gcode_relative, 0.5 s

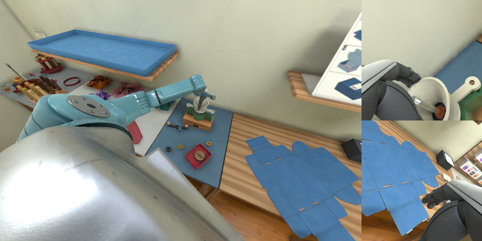R 385 -398 155, 0 0 -100, 100 0 0, 96, tips 15 -12 123, 21 106 124, 4 106 125. L 565 384 191, 0 0 -100, -91 -42 0, 83, tips 15 4 125, 24 -96 126, 6 -93 125. Base. Head 47 50. Camera 83 56 699, 44 47 -77, 73 -68 0

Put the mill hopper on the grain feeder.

T2 G91 G1 X0.3 Y0.4 Z-6.8 A0.0 B0.0 C0.0 S68.5
